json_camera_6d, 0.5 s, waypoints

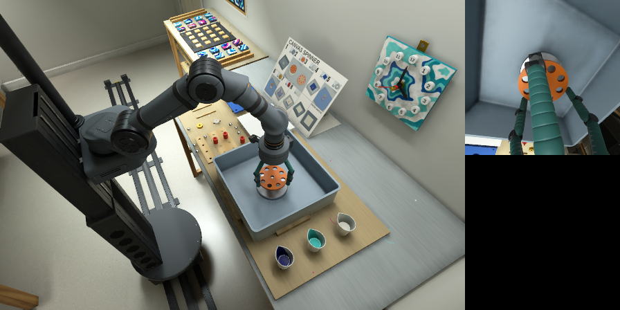R 152 84 995, 9 63 77, 1 78 -63, 110. Base. Camera 1737, -9 -63 -77
{"arm": {"position": [0.152, 0.084, 0.995], "rotation": [0.996, -0.064, -0.067, 0.007, 0.776, -0.631], "gripper": 0.110}, "base": [0.000, 0.000, 0.000]}

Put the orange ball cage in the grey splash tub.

{"arm": {"position": [0.155, 0.107, 1.022], "rotation": [0.996, -0.065, -0.067, 0.008, 0.776, -0.631], "gripper": 0.103}, "base": [0.000, 0.000, 0.000]}
